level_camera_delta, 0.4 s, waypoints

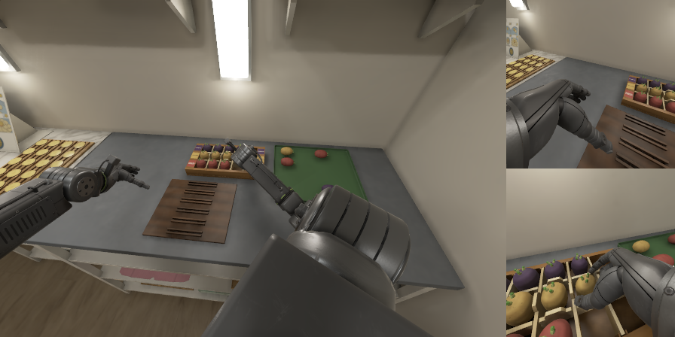R -57 557 633, -49 77 42, 67 3 74, 32, tips 13 8 104, 13 69 106, 6 37 55, -8 36 48, -18 34 44. L -347 439 395, 49 80 36, 66 -7 -75, 81, tips 13 10 103, 18 -89 104, 3 -90 105, -11 -90 102, -24 -88 86. Base. Head -54 45. Camera 1471, 0 71 71, 100 0 0

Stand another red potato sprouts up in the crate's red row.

R501488500500500500503t499498500i500503500m500500507r500499505l500499503 L500500500 B500500500
